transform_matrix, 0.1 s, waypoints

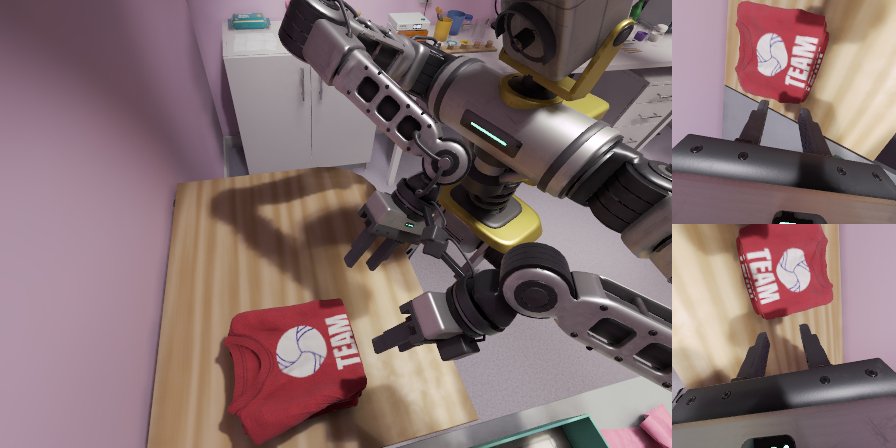R 388 24 1007, 55 -5 -83, 79 -29 54, 40. L 436 157 1006, 47 -27 -84, -79 29 -54, 40. Base. Camera 605 215 1455, -39 -49 -78, -82 57 5
right matrix: 0.272 0.788 0.552 0.388 0.955 -0.292 -0.053 0.024 0.120 0.542 -0.832 1.007; gripper: 0.040
left matrix: -0.388 -0.791 0.472 0.436 -0.919 0.290 -0.268 0.157 0.075 -0.538 -0.840 1.006; gripper: 0.040
base: 0.000 0.000 0.000

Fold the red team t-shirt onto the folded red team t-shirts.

right matrix: 0.273 0.787 0.553 0.389 0.955 -0.293 -0.055 0.023 0.119 0.543 -0.831 1.011
left matrix: -0.388 -0.791 0.474 0.437 -0.919 0.290 -0.268 0.157 0.075 -0.540 -0.839 1.010
